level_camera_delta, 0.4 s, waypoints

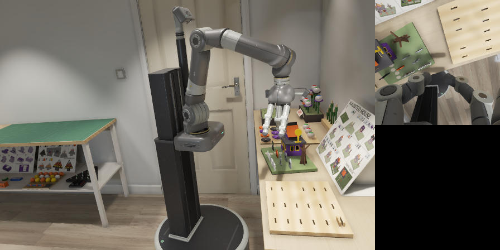R 348 404 1083, 0 100 0, -55 0 -83, 22, tips 0 -24 176, 30 123 159, 0 22 178, -30 124 157. Base. Camera 649, -4 31 95, 99 12 0

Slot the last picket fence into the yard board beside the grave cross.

done
